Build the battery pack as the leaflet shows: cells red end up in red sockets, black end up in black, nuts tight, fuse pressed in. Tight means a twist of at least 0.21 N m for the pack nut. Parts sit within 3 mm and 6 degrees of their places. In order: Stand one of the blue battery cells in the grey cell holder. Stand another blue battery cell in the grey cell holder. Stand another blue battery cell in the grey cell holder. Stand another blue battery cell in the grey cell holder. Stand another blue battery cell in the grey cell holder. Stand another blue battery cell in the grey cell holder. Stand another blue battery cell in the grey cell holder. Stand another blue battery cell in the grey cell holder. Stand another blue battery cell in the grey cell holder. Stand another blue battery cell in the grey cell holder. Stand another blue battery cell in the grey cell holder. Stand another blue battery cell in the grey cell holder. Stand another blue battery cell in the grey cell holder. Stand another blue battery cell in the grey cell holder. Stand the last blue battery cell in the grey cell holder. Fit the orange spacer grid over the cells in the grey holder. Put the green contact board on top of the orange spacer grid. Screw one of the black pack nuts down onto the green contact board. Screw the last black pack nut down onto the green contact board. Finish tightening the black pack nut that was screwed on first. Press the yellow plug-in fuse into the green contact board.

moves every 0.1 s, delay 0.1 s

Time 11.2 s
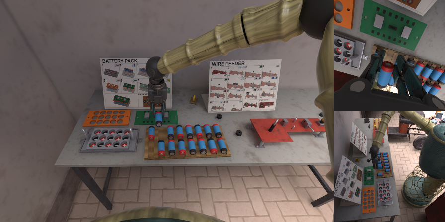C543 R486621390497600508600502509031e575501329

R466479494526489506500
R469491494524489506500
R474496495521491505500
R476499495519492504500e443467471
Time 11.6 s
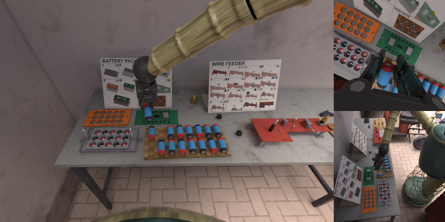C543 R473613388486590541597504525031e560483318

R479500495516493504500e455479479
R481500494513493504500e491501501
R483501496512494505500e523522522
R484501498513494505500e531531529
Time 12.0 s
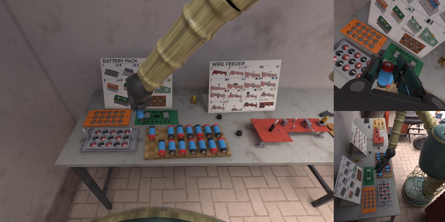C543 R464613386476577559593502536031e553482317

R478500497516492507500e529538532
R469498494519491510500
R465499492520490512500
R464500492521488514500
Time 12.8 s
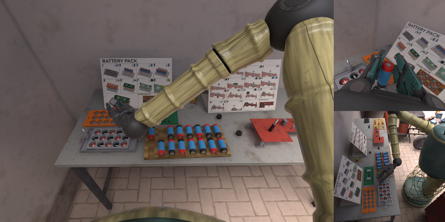C543 R436614380439522576578502563031e565529345

R483532495511494508500e492559518
R491528496506497504500e496543511
R497519498e503529506
Re503513502
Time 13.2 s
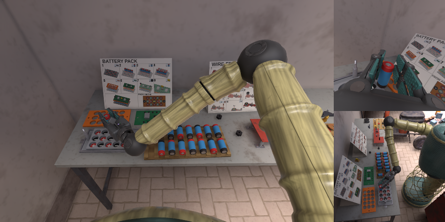C543 R430625378431505573573500569031e563549351

R501502500
hold
hold
hold
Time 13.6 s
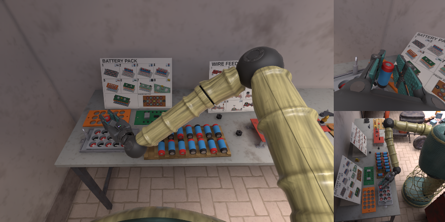C543 R430626378431506573573500569031e563550351

R493502500501499500500
R486505500502499499500
R478509499502499498500
R472511499503499497500e468504501
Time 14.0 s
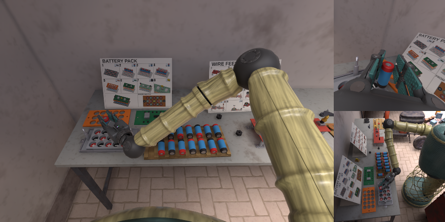C543 R426628378431505572572498569031e558552351

R469512499503499496500e466506501
R470511498503499496500e468506500
R477509498503499497500e477507500
R484507498502499498500e490514501
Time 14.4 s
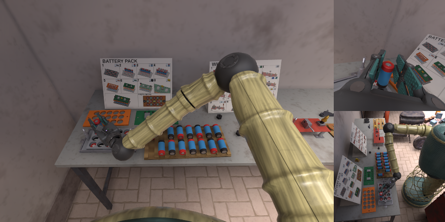C543 R414633378430505571571492570031e547554352

R492505499e502518502
R498505500e507518502
R500504500e507513502
R499503499
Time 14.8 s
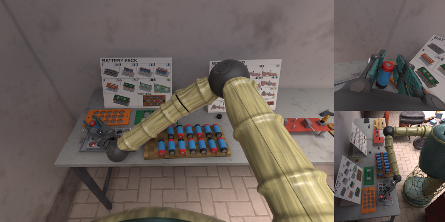C543 R410635378430506571570489571031e546560352

R498502498
R498502497
R498501498
R498501497
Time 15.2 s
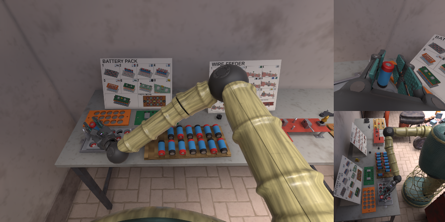C543 R409637377429506571570489571031e546563352

hold
R499501498
R501502501497499503500
R503503503494499505500
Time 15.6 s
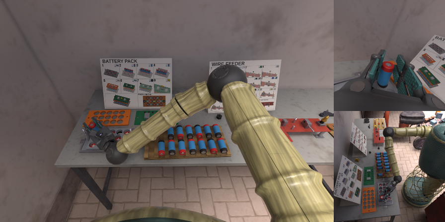C543 R409637377430505571570488570031e545563352

R505503504493500506500
R505502503494500506500
R503503502
R501504501
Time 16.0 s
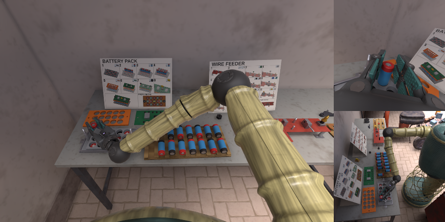C543 R411639379429506570570501571031e551569353

R500503500
hold
hold
R500501500500500500510
R500501500500500500505
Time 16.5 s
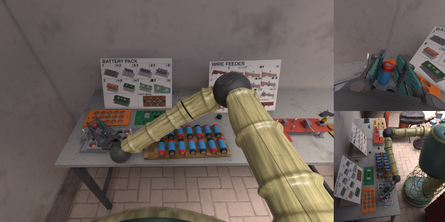C543 R411639379429505570570501571031e551570353

hold
hold
R500496499
R501488500499500499500e499486499
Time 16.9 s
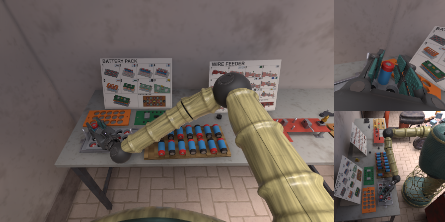C543 R411640379429505570570501571036e551570353

R507476502496502497500e504470498
R515463503492505494500e512451496
R525460506488508491500e515436492
R534470507483511487500e513427486
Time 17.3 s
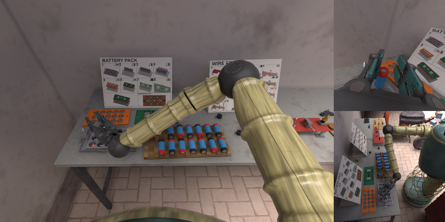C543 R414629380432513572573502569036e554557352

R540483508479512485500e510427481
R542494508478513485500
R542501508478513485500
R540504508478513485500
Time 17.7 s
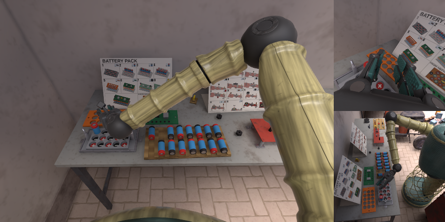C543 R430621383450545574584504555036e559528345

R538503508479512487500
R537502507478512489500e508475487
R537502507476512490500e527502500
R539502507473512492500e540525509
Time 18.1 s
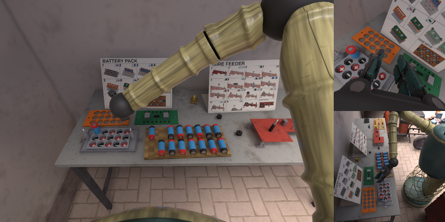C543 R447622386473574561592503538036e561511338

R540503507471512493500e538530510
R541504506471512493500e528527508
R540506505471512493500
R536514505473511493500
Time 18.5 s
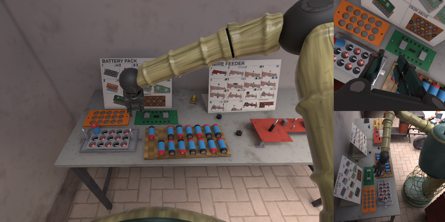C543 R466623388492597525598504517036e578523341

R530524505477509494500
R521532503484506496500
R511535501492504497500
R505531500497502498500
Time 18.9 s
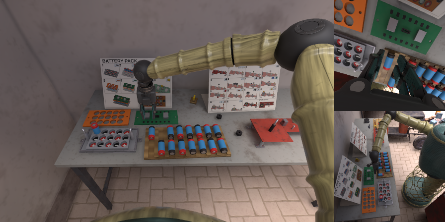C543 R477634390499600496600501505036e580535345

R502522500
R501511500
R500504500
hold
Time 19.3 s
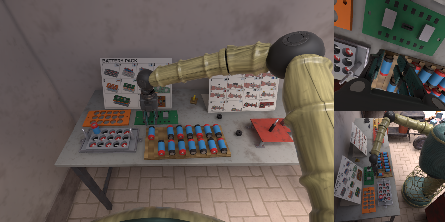C543 R478642390500600495600500504036e579539346

hold
hold
hold
R500505500
R500511501
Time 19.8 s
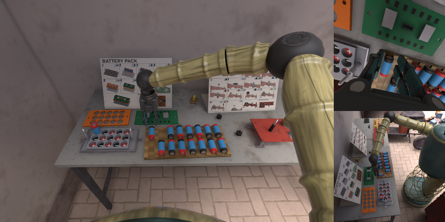C543 R478642390500600495600500504036e578539346

R500513501
R500513501
R500514500
R500514500
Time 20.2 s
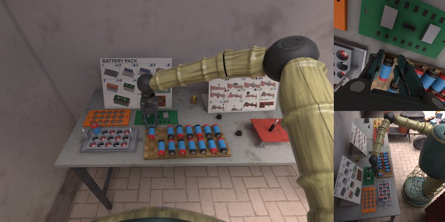C543 R478647390500600495600500504036e578542347

R500512500
R500509500
hold
hold
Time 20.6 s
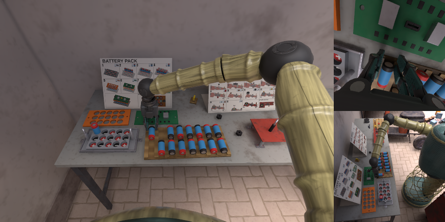C543 R478653390501600495600500504036e577545348

R500500500500500500484
R500500500
hold
hold
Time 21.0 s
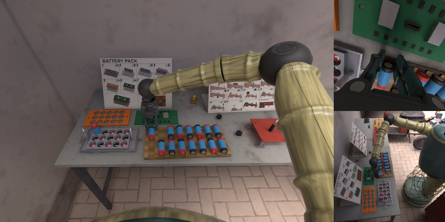C543 R478653391500600495600500504031e577545348

hold
hold
R500478500
R499455500
R497438499502500501500
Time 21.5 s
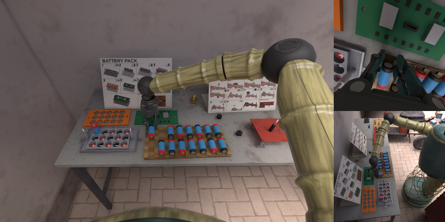C543 R478647390500600495600500504031e578543347

R493435498505498501500
R486439498511494503500
R478449496517491504500
R471465494522489506500
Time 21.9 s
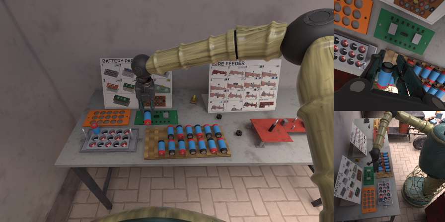C543 R474621390497600508599502510031e580527342

R466480494526487507500e493473489
R465492494527486507500
R465497493527486508500
R466499492526486508500e480483494
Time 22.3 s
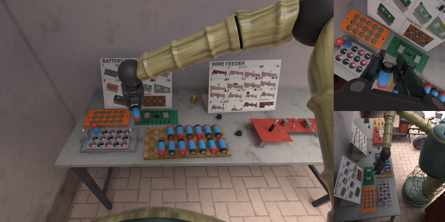C543 R460613387483589543595503530031e576513337

R467499492524487508500
R468500492523488509500
R468500493522488510500
R467499493523488511500
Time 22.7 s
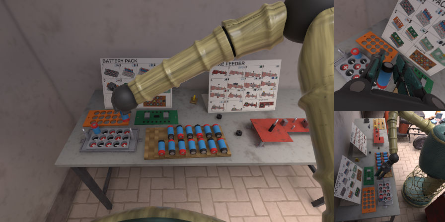C543 R444612384461562568587500550031e570515339

R464499492523487512500
R463501490523487513500
R463505491524487513500
R465512491523488513500e489567518
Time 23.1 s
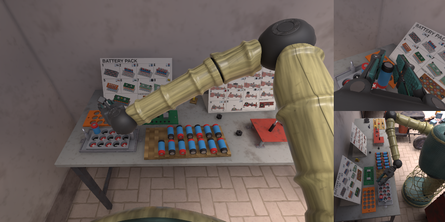C543 R428612381439528574576494564031e568539348

R472524492519490511500
R481533494513493507500
R491538496507496504500
R497536498
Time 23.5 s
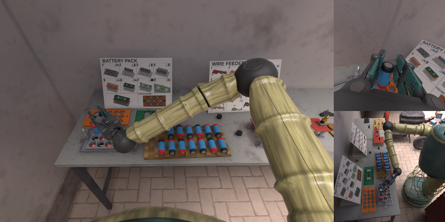C543 R419624378430506571570489571031e564563352

R500526499
R500516500500500500500e497510502
hold
R500502500
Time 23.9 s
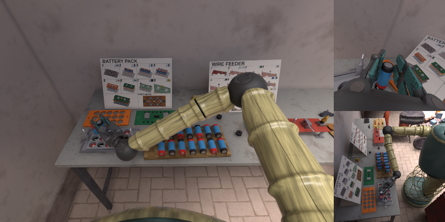C543 R419634378429505570570489571031e563571353

hold
hold
hold
R500502501
R501505502
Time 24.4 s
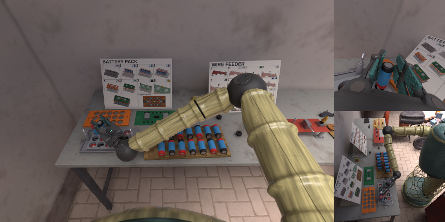C543 R419634378429506570570489571031e563571353

R501506501
R500505500
R500504499
R500504499
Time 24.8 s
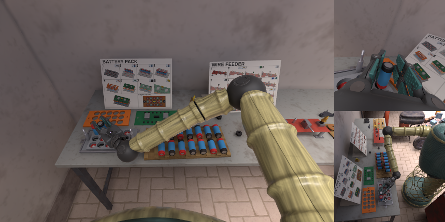C543 R419636378429505571570489571031e563573353

R499503499
R498502498
R497503497
R497503497
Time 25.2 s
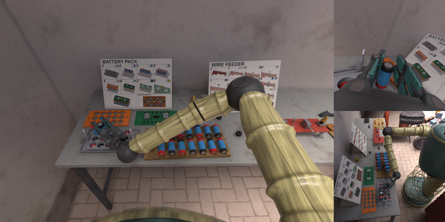C543 R419637378429505571570488571031e562573353

R498501498
R499501499500500501500
R501501501497499503500
R503502503495499505500
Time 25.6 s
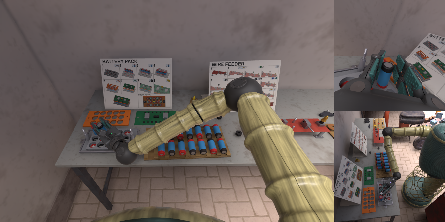C543 R418638378430505571570489570031e562575353

R505502504494500506500
R505502504495500506500
R503503503497500503500
R501504501499500501500
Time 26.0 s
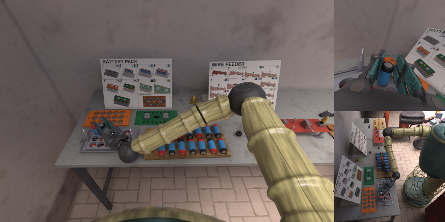C543 R420639379429505570570500571031e566579352

hold
hold
R500501500500500500510
R500501500500500500505
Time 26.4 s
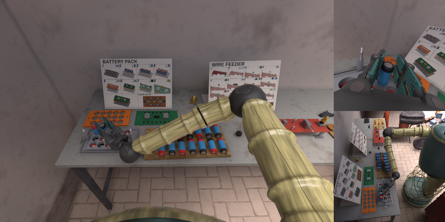C543 R420640380429505570570501571031e567581352

hold
hold
R500498500
R501492500499500499500
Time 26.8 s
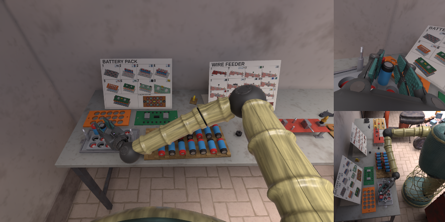C543 R420640380429505570570501571036e567581352

R504483501498501498500e502479501
R513470502495504496500e508459500
R524460504490506493500e514439496
R537463507485509489500e519424491
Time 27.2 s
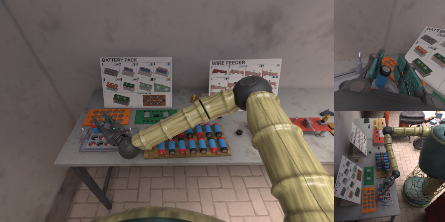C543 R423632380431510571572502570036e569570352

R547478508480512486500e518421485
R552488511478513484500
R553499509477513483500
R552503508477513484500
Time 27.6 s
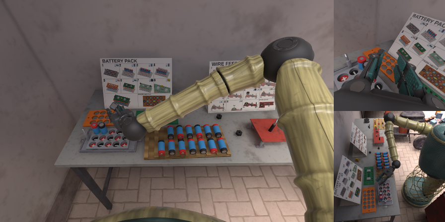C543 R444621384450546573584504555036e578531344

R550503508477513486500
R548503508477513488500
R545502507476512490500e512473484
R543501507476511491500e530505495
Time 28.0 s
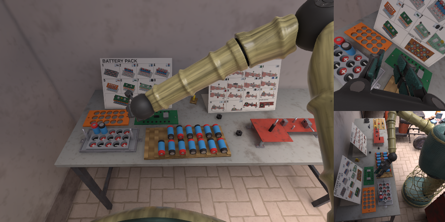C543 R463623386471572562592503540036e579514337

R546502507474511492500e536519500
R549503507472512493500e531518499
R548505506471512493500e520511499
R546509505471511493500e513514502
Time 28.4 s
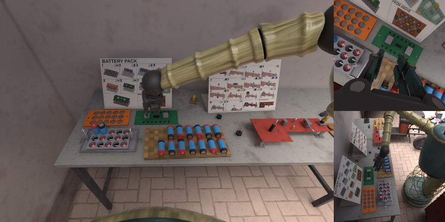C543 R485623389490595529598504520036e594519335

R540517506475510494500
R532528505481508495500
R520535503489505496500
R509535501495502498500
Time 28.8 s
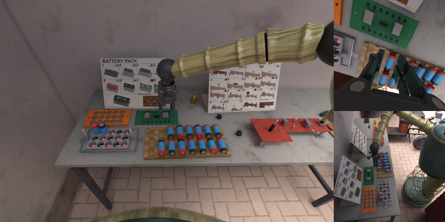C543 R501632391499600498600501506036e597529338

R502526500498501499500
R501516500
R500508500
hold
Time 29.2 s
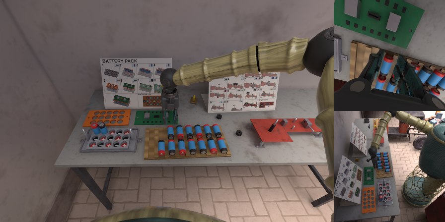C543 R503642391500600494600500505036e596534340

hold
hold
hold
R500505499
R500511499500501500500
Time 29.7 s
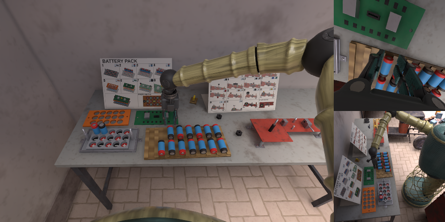C543 R503643392500600495600500505036e596534340

R500513500
R500512500
R500514500
R500515500
